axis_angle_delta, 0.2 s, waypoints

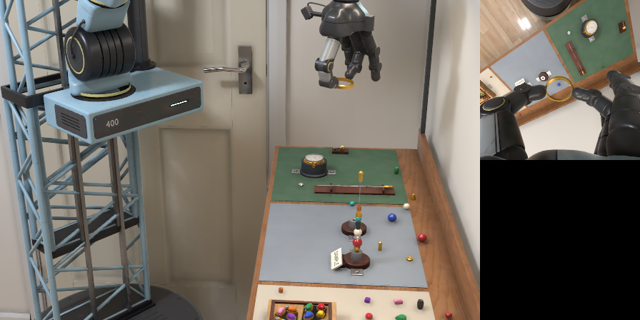R 630 234 299, -3 2 -100, -13 99 3, 44, tips 0 -36 158, 30 94 177, 0 31 160, -30 94 176. Camera 1590 -971 765, -67 63 -39, 69 72 -2

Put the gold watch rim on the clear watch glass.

position: -3.0 2.0 -1.0; rotation: 0.04 -0.01 1.00 24.3; gripper: 2.9; thumb: 0.0 0.3 -0.1; index: 0.0 0.0 0.0; middle: 0.0 -0.6 -0.2; ring: 0.0 0.0 0.0
